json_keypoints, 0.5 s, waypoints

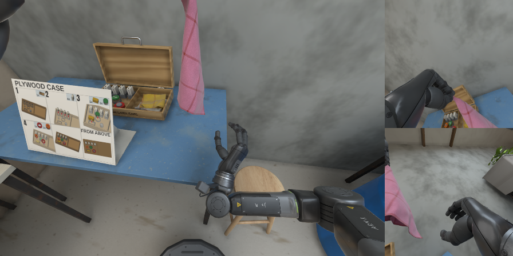R 459 -110 185, 97 19 12, 8 -78 61, 37, tips 15 21 125, 21 73 125, 4 73 125, -13 74 122, -27 76 109. L 529 4 544, 53 4 -85, -85 -7 -53, 0, tips 12 -42 124, 21 -49 125, 4 -49 125, -13 -47 122, -28 -49 110. Base. Head 0 42. Camera 115 -1 559, 69 0 -73, 0 -100 0
{"right": {"points": [341.9, -133.4, 170.8, 456.5, -87.7, 167.4, 461.2, -132.8, 202.6], "thumb": [14.7, 20.6, 124.5], "index": [21.3, 72.9, 125.4], "middle": [4.2, 73.1, 125.2], "ring": [-12.7, 74.2, 121.9], "little": [-27.4, 75.5, 109.2]}, "left": {"points": [465.6, -1.2, 645.9, 520.2, 3.4, 538.7, 537.2, 4.8, 549.3], "thumb": [11.6, -42.4, 123.6], "index": [21.3, -49.0, 125.1], "middle": [3.7, -48.9, 125.2], "ring": [-13.0, -46.6, 121.7], "little": [-27.9, -48.7, 109.6]}, "base": [0.0, 0.0, 0.000], "head": [-0.001, 0.732]}

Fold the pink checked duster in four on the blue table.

{"right": {"points": [345.7, -52.9, 147.4, 461.4, -17.7, 171.2, 457.1, -68.1, 198.0], "thumb": [14.9, 20.7, 124.5], "little": [-27.4, 75.0, 109.2]}, "left": {"points": [464.8, 1.0, 653.2, 519.6, 5.4, 546.0, 536.5, 6.8, 556.6], "thumb": [17.0, -59.5, 116.8], "index": [19.6, -36.8, 120.6], "middle": [4.4, -43.2, 122.3], "ring": [-13.0, -47.4, 121.6], "little": [-27.7, -49.1, 109.5]}, "base": [0.0, -0.1, 0.000]}
